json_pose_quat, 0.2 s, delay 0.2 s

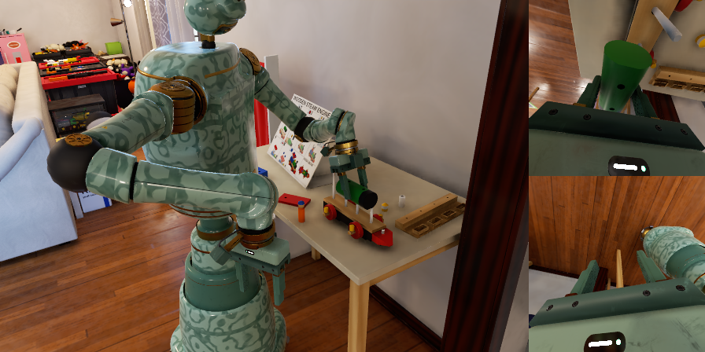R 320 -467 181, 0 0 -100, -96 26 0, 68. L 456 32 149, 25 -25 -93, 71 71 0, 53. Base. Camera 533 -1035 711, -29 86 -43, 96 29 -6
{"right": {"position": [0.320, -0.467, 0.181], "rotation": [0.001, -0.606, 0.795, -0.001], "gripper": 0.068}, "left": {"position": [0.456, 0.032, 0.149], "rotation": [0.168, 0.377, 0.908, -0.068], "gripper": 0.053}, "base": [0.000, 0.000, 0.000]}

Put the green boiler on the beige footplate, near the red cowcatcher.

{"left": {"position": [0.480, 0.056, 0.144], "rotation": [0.171, 0.373, 0.909, -0.071], "gripper": 0.043}}
